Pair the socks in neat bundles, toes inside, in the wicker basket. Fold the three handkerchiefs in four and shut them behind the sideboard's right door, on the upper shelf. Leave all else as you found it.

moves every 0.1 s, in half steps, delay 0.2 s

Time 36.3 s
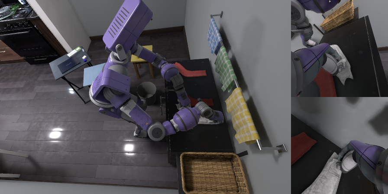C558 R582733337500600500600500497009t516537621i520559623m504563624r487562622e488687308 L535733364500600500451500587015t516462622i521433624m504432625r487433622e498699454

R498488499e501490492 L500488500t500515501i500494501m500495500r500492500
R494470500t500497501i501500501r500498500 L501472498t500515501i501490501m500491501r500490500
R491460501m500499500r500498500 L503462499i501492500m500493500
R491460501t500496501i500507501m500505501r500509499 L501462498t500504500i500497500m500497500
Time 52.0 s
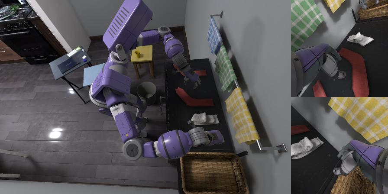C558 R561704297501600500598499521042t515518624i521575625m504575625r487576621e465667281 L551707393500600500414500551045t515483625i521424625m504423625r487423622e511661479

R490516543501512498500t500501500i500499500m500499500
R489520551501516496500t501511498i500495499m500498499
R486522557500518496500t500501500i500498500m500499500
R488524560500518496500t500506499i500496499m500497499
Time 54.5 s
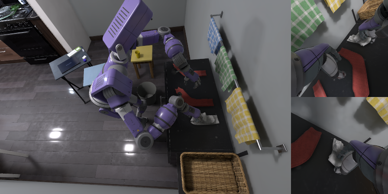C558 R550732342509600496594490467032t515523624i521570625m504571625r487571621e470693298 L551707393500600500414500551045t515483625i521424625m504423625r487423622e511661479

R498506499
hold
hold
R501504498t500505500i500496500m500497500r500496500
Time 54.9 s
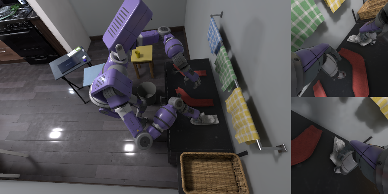C558 R550733342510599496594489467032t515523624i521570625m504570625r487571621e469693298 L551707393500600500414500551045t515483625i521424625m504423625r487423622e511661479

R503504497t500506500i500495500m500496500r500495500
R505504498i500495500m500496500r500495500
R503506499t500505500i500495500m500496500r500495500
R503506499t500504500i500495500m500496500r500495500
R503506499t500504500i500495500m500496500r500495500
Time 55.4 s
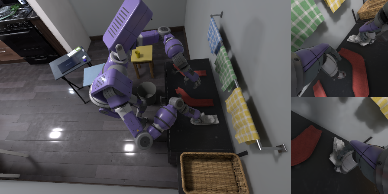C558 R551733342510599496594489467021t515530624i521566625m504566625r487565621e469693298 L551707393500600500414500551045t515483625i521424625m504423625r487423622e511661479

R503506499t500504500i500494500m500496500r500495500
R503506499t500504500i500494500m500496501r500495500
R503508499t500505500i500493500m500496501r500495500
R503508499t500505500i500493499m500495500r500495500
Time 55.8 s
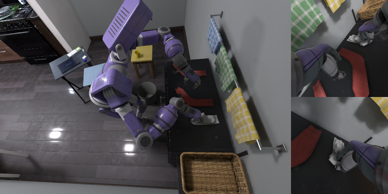C558 R553733341510599496594489467011t515534625i521560626m504561625r487558622e470693298 L551707393500600500414500551045t515483625i521424625m504423625r487423622e511661479

R503508499t500505500i500492499m500494500r500495500
Rt500506500i500495500m500494500r500495500
R500508500t500507500i500499500m500494500r500495500
Rt500508499i500500499m500493499r500495500
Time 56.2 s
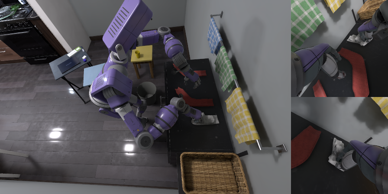C558 R553733341510599496594489467002t515538625i521555626m504555626r487552622e470693299 L551707393500600500414500551045t515483625i521424625m504423625r487423622e511661479

Rm500493499
Rt501512496i499491498m500496498
Rt503527488i499482494m501492495
Rt505541477i498474488m501487492
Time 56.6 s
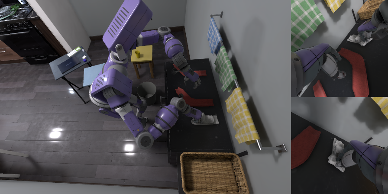C558 R554732341510599496594489467000t515540626i521555626m504552627r487547622e470693299 L551707393500600500414500551045t515483625i521424625m504423625r487423622e511661479

Rt506544474i497473486m501486492
hold
hold
R500502500i497473486
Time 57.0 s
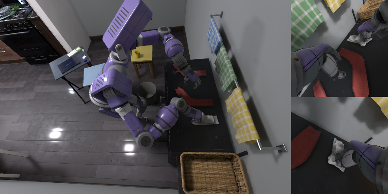C558 R554733341510599496594489467000t515543625i522553626m504551625r487547622e470693299 L551707393500600500414500551045t515483625i521424625m504423625r487423622e511661479

R500492500500498500500
R504478500500496500500
R511464498500494500500
R519460496501492503500
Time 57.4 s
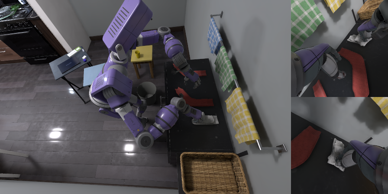C558 R554730341510599496594489469000t517543625i522553626m506551626r487547622e471692298 L551707393500600500414500551045t515483625i521424625m504423625r487423622e511661479

R523462496501488503500e521474491
R527470496500486504500
R533472493500486504500
R537476493502486505500
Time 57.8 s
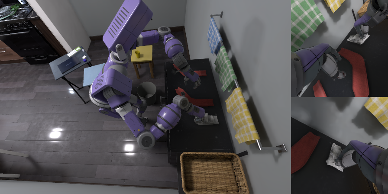C558 R558723340509600497596491475000t517543625i522553626m506551626r487547622e475688297 L551707393500600500414500551045t515483625i521424625m504423625r487423622e511661479

R539482494503486503500
R536488497501486503500
R527494497499490502500
R516498498499494502500
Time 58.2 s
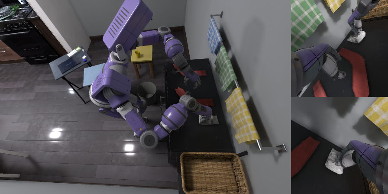C558 R566719339505600499599495485000t517543625i522553626m506551626r487547622e480685298 L551707393500600500414500551045t515483625i521424625m504423625r487423622e511661479

R507498498
hold
hold
hold
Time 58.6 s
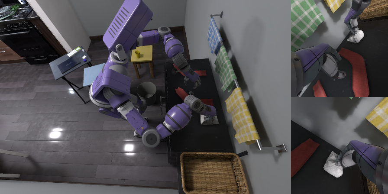C558 R569718339504600499599496489000t517543625i522553626m506551626r487547622e482684299 L551707393500600500414500551045t515483625i521424625m504423625r487423622e511661479

hold
Rt504542475
hold
hold
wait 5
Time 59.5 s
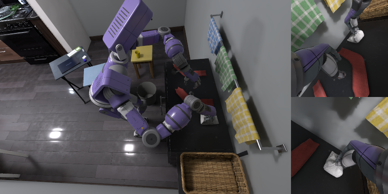C558 R569718339504600499599496489000t517543625i522553626m506551625r487547622e481684299 L551707393500600500414500551045t515483625i521424625m504423625r487423622e511661479

hold
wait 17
R511502500502496501500
R524504499501492503500
R534506496500488504500
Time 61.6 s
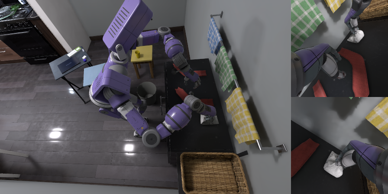C558 R569718339504600499599496490000t517543625i522554627m506551625r487547622e482684299 L551707393500600500414500551045t515483625i521424625m504423625r487423622e511661479

R540508496500484506500
R540516496500484506500
R539520498500486504500
R535526499500490504500
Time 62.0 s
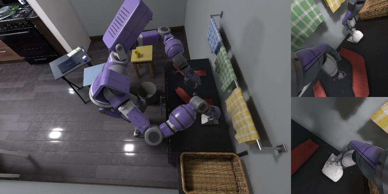C558 R576720339500600500600500499000t517543625i522554627m506551625r487547622e487683303 L551707393500600500414500551045t515483625i521424625m504423625r487423622e511661479

R528530500500492504500
R518528498499494504500
R511526498499496502500
R504516500
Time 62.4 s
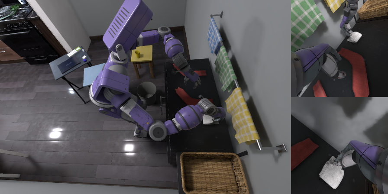C558 R583726338496600499600504508000t517543625i522554627m506551626r487547622e492683308 L551707393500600500414500551045t515483625i521424625m504423625r487423622e511661479

hold
hold
hold
hold
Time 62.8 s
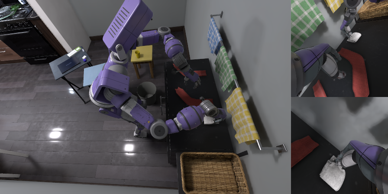C558 R584728338495600499600505508000t517543625i522554627m506551626r487547622e492683309 L551707393500600500414500551045t515483625i521424625m504423625r487423622e511661479

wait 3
R509500499
R516502498
R518504498
R518506498
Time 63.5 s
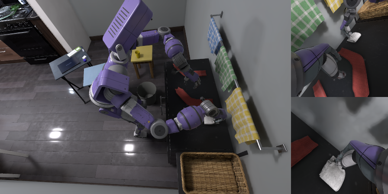C558 R585729338495600500600505508000t517543625i522554627m506551626r487547622e493683310 L551707393500600500414500551045t515483625i521424625m504423625r487423622e511661479

R513510499
R511514500
R506510500
hold
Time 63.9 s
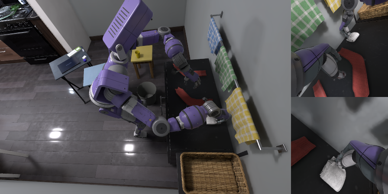C558 R588731338495600500600505508000t517543625i522554627m506551626r487547622e495683313 L551707393500600500414500551045t515483625i521424625m504423625r487423622e511661479

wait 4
Rt504540476i497473486
R503502499t502527486i498482492m498493496r500505500
R503500499t499503496i499499497m498505498r499514501
R502500501501500498500t498487500i499512500m498512500r500516500
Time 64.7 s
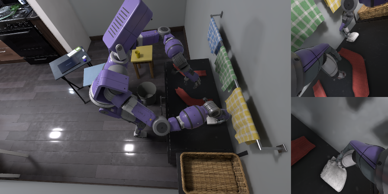C558 R589731338495600499600505508000t517544625i523554627m506552626r487548622e496683313 L551707393500600500414500551045t515483625i521424625m504423625r487423622e511661479

Rt498485500i498512499m499513500
R501500498499500497500t499484501i499509499m500509501r501506499
R501498498t499488500i499502499m500503500
R500500500501500498500i500499500r500501500
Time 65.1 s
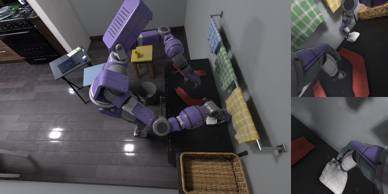C558 R589731338497600499600503508022t515529624i521566625m504565625r487564621e495683313 L551707393500600500414500551045t515483625i521424625m504423625r487423622e511661479

Rt500496500m500499500
R500500500501500498500
R502498501t500500501
Rt501502500
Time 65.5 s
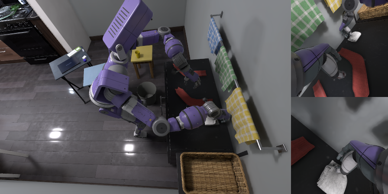C558 R589730338498600500600502508026t514524624i521565625m504565625r487565621e495683313 L551707393500600500414500551045t515483625i521424625m504423625r487423622e511661479

R502498501499500497500t501503500
Rt501503500
R501500498501500498500t500503500
Rt500503500
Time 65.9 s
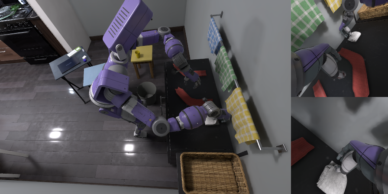C558 R590730338499600499600501508023t515526624i521565625m504564625r487565621e495683313 L551707393500600500414500551045t515483625i521424625m504423625r487423622e511661479

R500500500
hold
Rt500502500
Rt500501501
R500498500
R500484500500500496500
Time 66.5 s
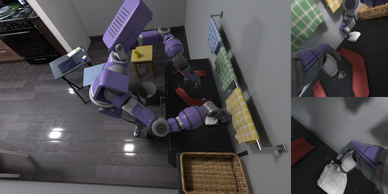C558 R590730338500600500600500508020t515530625i521565625m504564625r487565621e495683312 L551707393500600500414500551045t515483625i521424625m504423625r487423622e511661479

R500466500500500489500
R494458500501494487500e484492470
R486458497502488488500t500500499e476490463
R474462494503484486500
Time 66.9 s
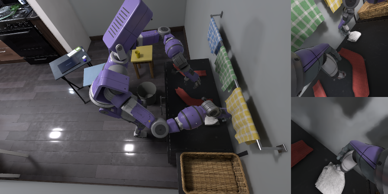C558 R590724338506600500599494510020t515530625i521565625m504564625r487565621e493682309 L551707393500600500414500551045t515483625i521424625m504423625r487423622e511662479

R464466493503482486500
R470478495501486492500t500499500
R486490497
hold
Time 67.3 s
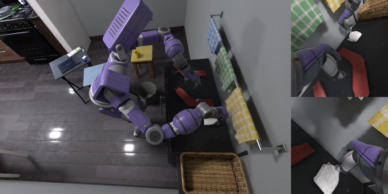C558 R583717336515599503597485521020t515530624i521565625m504564625r487565621e485681300 L551707393500600500414500551045t515483625i521424625m504423625r487423622e511662479

hold
R497500501499494497500t500498500i500501500m500502500r500502500
R494498500497488497500t500493500i500507500m500507500r500507500
R490498498495482496500t500488500i500512500m500512500r500512500
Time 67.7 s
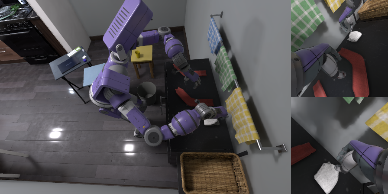C558 R583717337515599503596484523021t515529624i521565625m504565625r487565621e485681300 L552707393500600500414500551045t515483625i521424625m504423625r487423622e511662479

R489496500491476495500t500484500i500516500m500516500r500516500
R487498501491474495500t500483500i500517500m500517500r500517500
R487498499492474493500t500482500i500517500m500517500r500517500
R488498498492474493500t500482500i500516500m500517500r500517500
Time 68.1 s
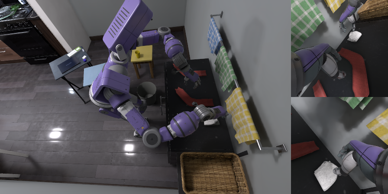C558 R581716336519598500590482539056t515512625i521583625m504583625r487583622e483680297 L551707393500600500414500551045t515483625i521424625m504423625r487423622e511662479

R489498500493474495500t500484499i500515499m500515500r500515500
R489500500493472495500
R492500499491472495500i500504500
R492500499491474495500
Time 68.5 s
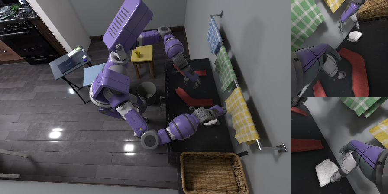C558 R579716336524597499579481558096t515491624i521602625m504602625r487603622e481679295 L551707393500600500414500551045t515483625i521424625m504423625r487423622e511662479

R492500499492474493500
R494500500493474495500
R494500500493474495500
R496500500491474496500
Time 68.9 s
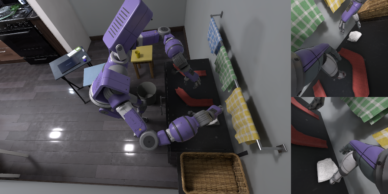C558 R577716336529596499563482575096t515490624i521603625m504603625r487604622e480678294 L551707393500600500414500551045t515483625i521424625m504423625r487423622e511662479

R496502500490474498500
R496504500492474499500
R496504500492474499500
R496504500490474498500
